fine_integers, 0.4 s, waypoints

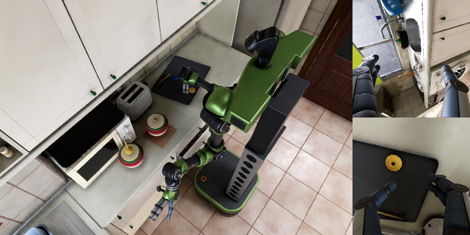R 524 -112 994, 0 1 -100, -50 86 1, 62, tips 0 -40 145, 12 39 146, -12 39 146. L 66 670 1102, -23 91 -33, -24 -39 -89, 126, tips 0 75 145, 12 -74 147, -12 -74 147. Base. Camera -185 769 2382, 37 -39 -84, -77 -63 -5
52382,-11175,99367,-8156,30300,142,6171,0,-4010,14521,1152,3858,14626,-1151,3883,14635,6641,66951,110223,-19293,843,3934,12610,0,7518,14543,1151,-7408,14654,-1152,-7408,14654,0,0,0

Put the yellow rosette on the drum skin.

52234,-17378,95863,-6515,30685,-30,6196,0,-4039,14523,1152,3898,14654,-1152,3890,14646,6646,66902,110244,-19294,841,3936,12610,0,7519,14543,1151,-7410,14652,-1151,-7410,14652,-17,-9,1
